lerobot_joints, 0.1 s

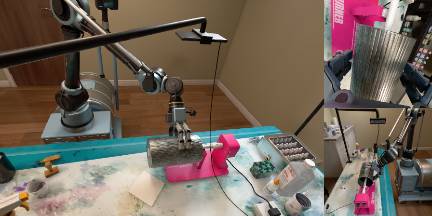R joints -57 14 120 -42 67 -24, 763 506 139, 71 -1 -70, 70 0 71, 120. Camera 1175 284 679, -76 23 -61, 21 97 11
{"j1.pos": -57.4, "j2.pos": 13.8, "j3.pos": 119.8, "j4.pos": -41.5, "j5.pos": 67.5, "j6.pos": -23.9, "grip.pos": 100}

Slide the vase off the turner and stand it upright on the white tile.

{"j1.pos": -56.6, "j2.pos": 15.0, "j3.pos": 121.1, "j4.pos": -41.1, "j5.pos": 66.8, "j6.pos": -24.6, "grip.pos": 100}
